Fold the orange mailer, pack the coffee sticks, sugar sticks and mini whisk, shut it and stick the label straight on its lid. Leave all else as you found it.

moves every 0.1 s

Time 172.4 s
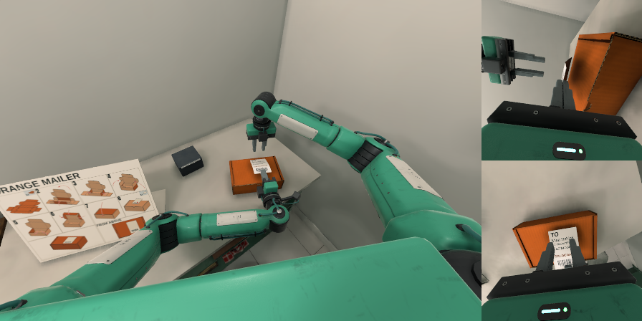C549 R523628377500600500599500513030e601589329 L526640355488510599501599490000e441633289 E491549

R500511498 L499515497
R499511498501500500500 L499515497
R499508498 L499512497
R500506498 L499506498
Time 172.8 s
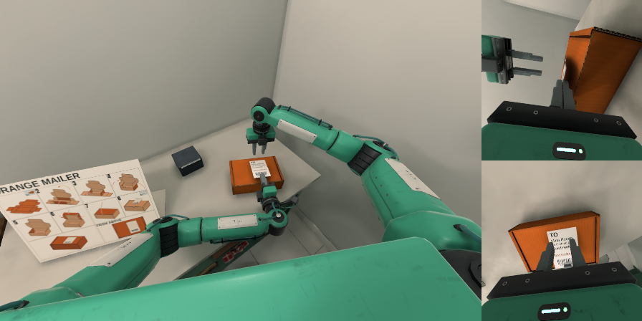C549 R523632377500600500599500513030e601591328 L526646354488510599501599490000e441635287 E491549

R500512498 L499502498
R499521498
R499526499
R499526499
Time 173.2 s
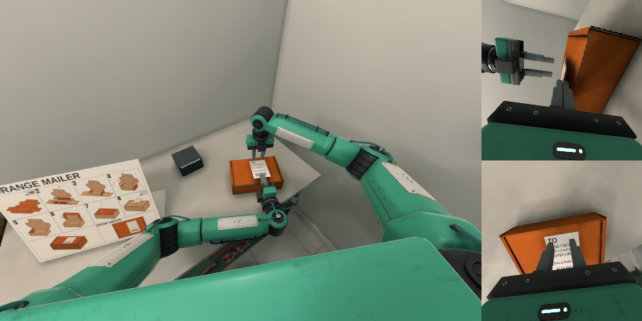C549 R524642377500600500599500513030e601595326 L526646354488510599501599490000e441635286 E491549

R499521498
R499514498
R499508499
R499505499
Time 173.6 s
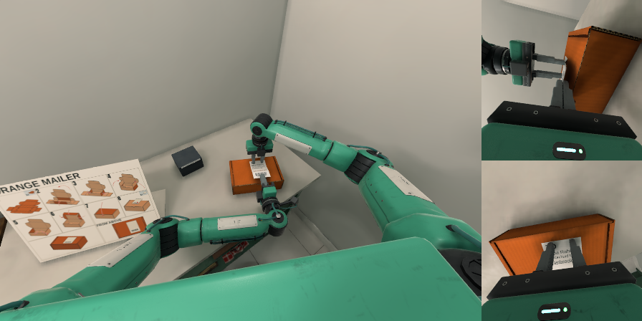C549 R523648377500600500599500513030e601598325 L526646354488510599501599490000e441635287 E491549

hold
hold
hold
L499499499500500500510
L499498499
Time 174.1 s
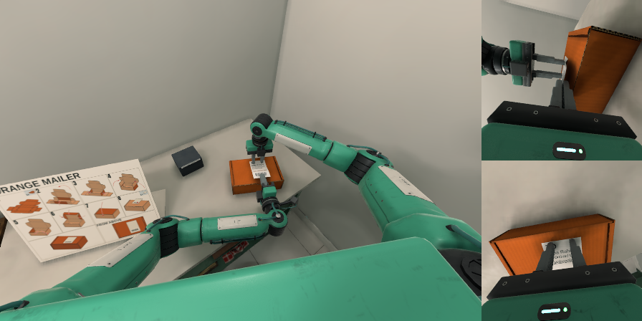C549 R523648377500600501599500513030e601598325 L526646354488510599501599490010e441635287 E491549

L499496499
hold
L500499497
L501499489
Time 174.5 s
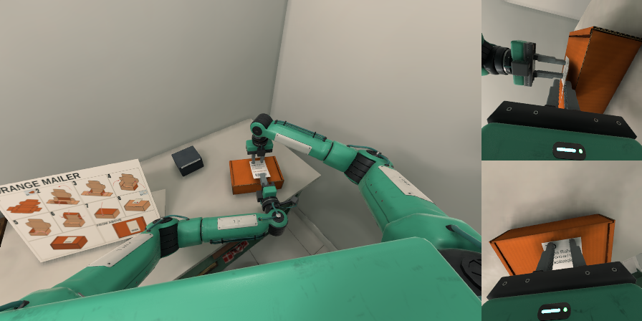C549 R523648377500600501599500513030e601598325 L526646354487510599501599490010e441635287 E491549

L502499478e501503496
L502500473e501505494
L502503475499500499500e502506492
L501510485495500499500
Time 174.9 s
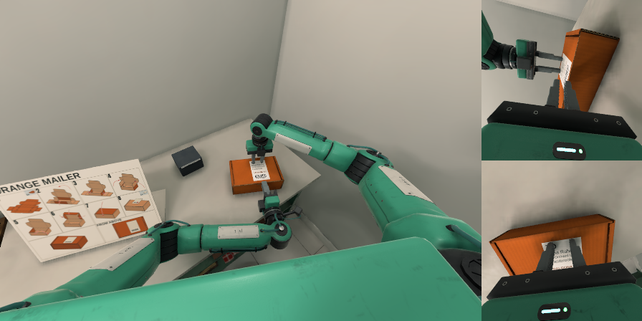C549 R523648377500600501599500513030e601598325 L527647344488512599502599488010e442637284 E491549

L500516495491500499500
L499518500489500499500
L499517502490500498500
L498510506494500499500
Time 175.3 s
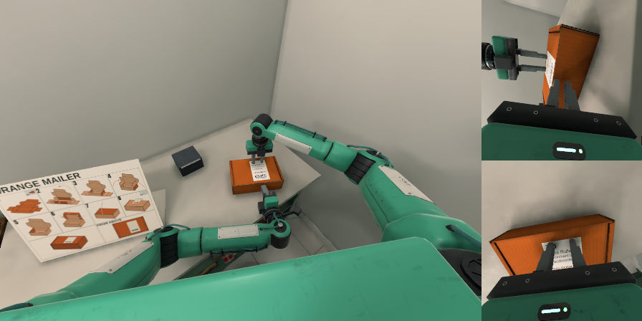C549 R523648377500600501599500513030e601598325 L527655344488527596503596474010e442639281 E491549

L497503511
L498499508499500500500
L499499502
hold
hold
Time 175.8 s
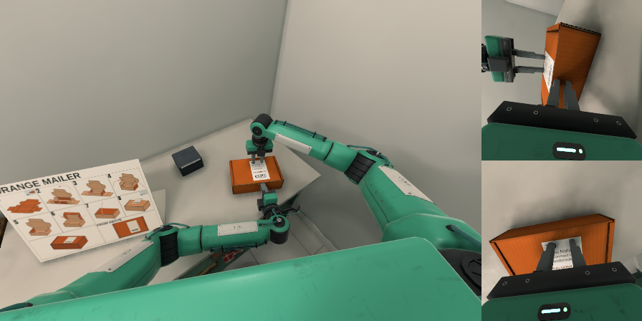C549 R523648378500600501599500513030e601598325 L527655347488528595503596472010e442639282 E491549

R500502497
R500503494
R501503489
R501503482
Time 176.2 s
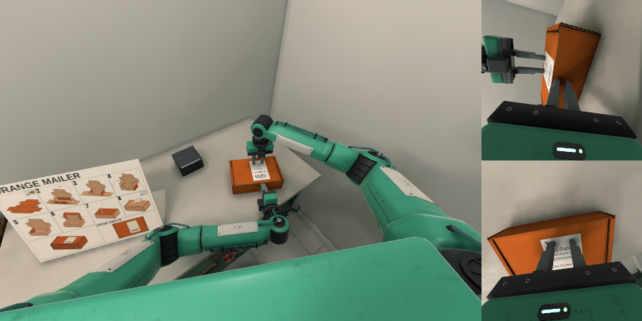C549 R524648375500600501599500512030e602598324 L527655346488528595503596472010e442639281 E491549

R502504479
R502503477
R503503475
R503503476
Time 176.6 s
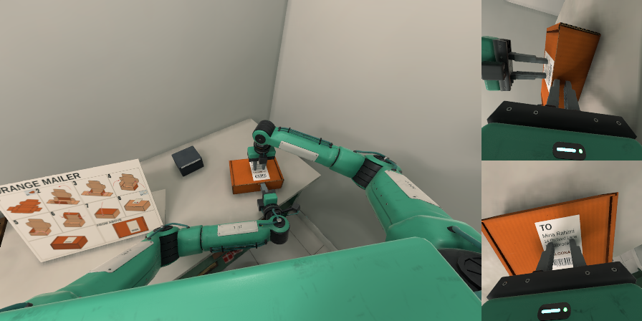C549 R525648366499600502599500513030e606600322 L527655346488528595503596472010e442639282 E491549

R503504477
R502504476
R502503477
R502503479
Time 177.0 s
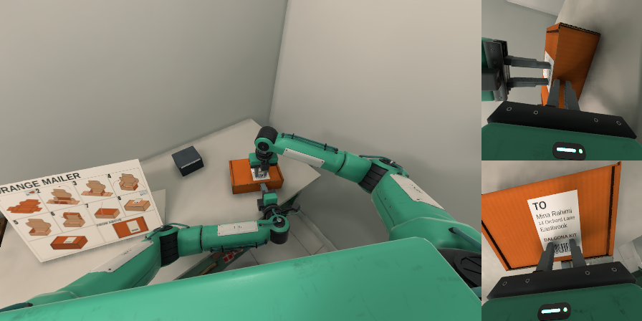C549 R526649358500600502599500512030e610601319 L527655347488528595503596472010e442639282 E491549

R502503483
R501503486
R501504490
R500504495
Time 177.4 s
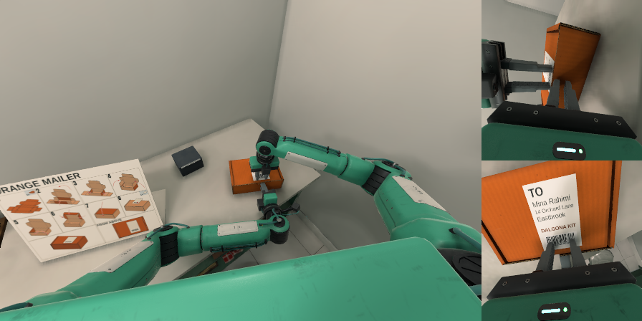C549 R526649354500600502599500513030e612602317 L527655347488528595503596472010e442639282 E491549

hold
hold
R500497497499500499520 L500498494
R501488496499500499540 L500494487500500500540
R504472497 L494486480500500500540e494501499
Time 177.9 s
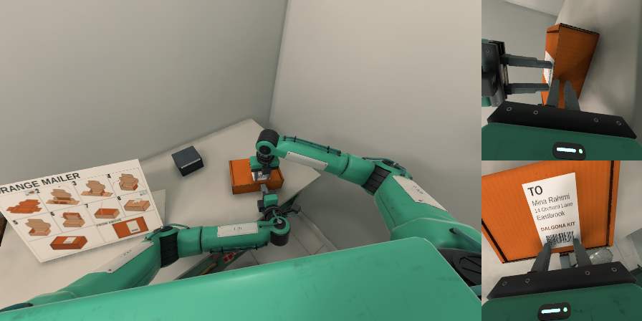C549 R527647353500600501599500513054e612601317 L527654344488528595503596472021e442639280 E491549

R509460496 L488478477501500500540e487500501
R518459491 L480472481501500500528e482498502
R527463488 L475469486e478497503
R531466487 L474468489e478496504
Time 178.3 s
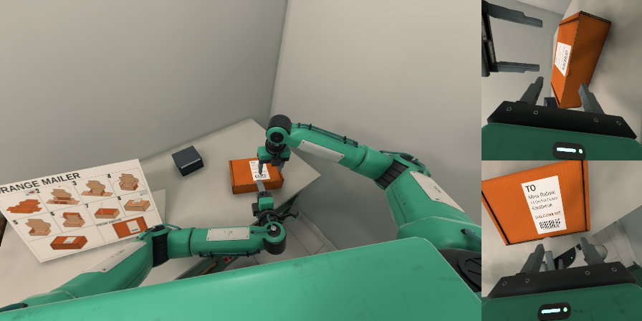C549 R535631350500600501599500513070e620594316 L519642336488527595503596473070e434639281 E491549

R529470488e527476489 L476471490e482501496
R522477490e522473493 L481477493e488506489
R513484493e514481495 L486485495e493505491
R505492496
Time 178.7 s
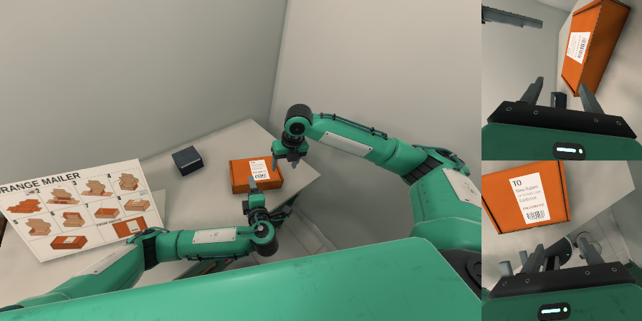C549 R544620346500600501599500513070e629584312 L511633334488528595503596473070e428640279 E491549

R501498499 L497498499
hold
hold
hold
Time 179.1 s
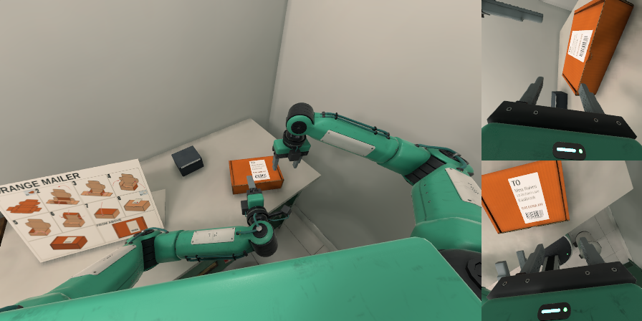C549 R545620346500600500599500513070e629584312 L511632333488527595503596473070e428640278 E491549

hold
hold
hold
hold
